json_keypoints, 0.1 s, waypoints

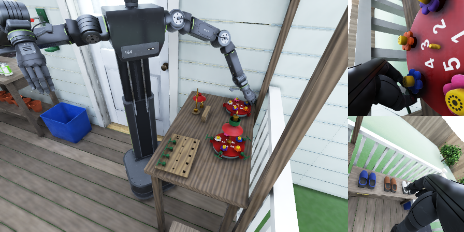R 402 -379 506, 0 0 -100, 99 17 0, 81, tips 13 -10 103, 18 89 104, 3 90 105, -11 90 102, -24 88 86. L 306 693 51, 1 53 -85, -98 17 9, 5, tips 13 -26 105, 14 -48 106, 6 -38 53, -9 -36 47, -18 -35 42. Base. Camera 1029 -237 774, -71 33 -62, 42 91 0
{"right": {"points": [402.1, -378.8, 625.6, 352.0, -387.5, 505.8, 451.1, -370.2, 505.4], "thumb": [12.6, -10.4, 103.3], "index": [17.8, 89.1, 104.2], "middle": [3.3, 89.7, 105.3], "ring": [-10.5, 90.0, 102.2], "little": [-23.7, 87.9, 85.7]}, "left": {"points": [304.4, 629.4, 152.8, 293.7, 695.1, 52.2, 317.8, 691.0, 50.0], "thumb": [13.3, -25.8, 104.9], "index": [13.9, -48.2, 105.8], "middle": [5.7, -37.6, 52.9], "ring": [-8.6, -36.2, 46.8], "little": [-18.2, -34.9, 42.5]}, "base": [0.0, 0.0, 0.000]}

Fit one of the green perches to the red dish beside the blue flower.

{"right": {"points": [402.4, -379.8, 625.3, 352.3, -388.3, 505.5, 451.4, -371.1, 505.0], "thumb": [12.5, -10.3, 103.3], "index": [17.8, 89.0, 104.3], "ring": [-10.6, 89.9, 102.2]}, "left": {"points": [304.2, 629.2, 153.0, 292.5, 695.1, 52.5, 318.9, 690.5, 50.0], "thumb": [13.3, -24.8, 104.9], "index": [13.6, -50.7, 105.4], "middle": [5.7, -37.1, 53.6], "ring": [-7.9, -34.7, 47.2], "little": [-17.7, -34.4, 42.9]}, "base": [-0.5, 0.6, 0.000]}
